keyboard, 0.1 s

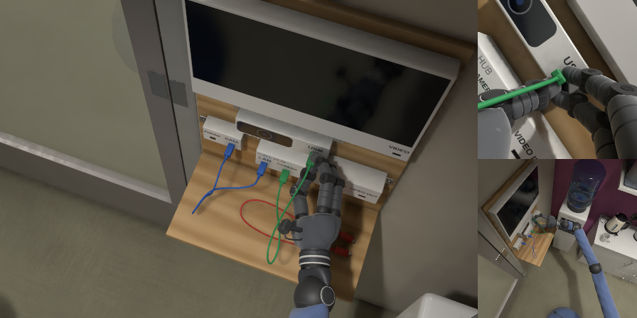R 162 1129 523, 5 -9 100, 60 -79 -10, 0, tips 0 -7 174, 15 14 178, -15 2 174. Base. Camera 1398, 1 90 43, 100 -1 0

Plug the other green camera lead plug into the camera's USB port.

> r1 s1
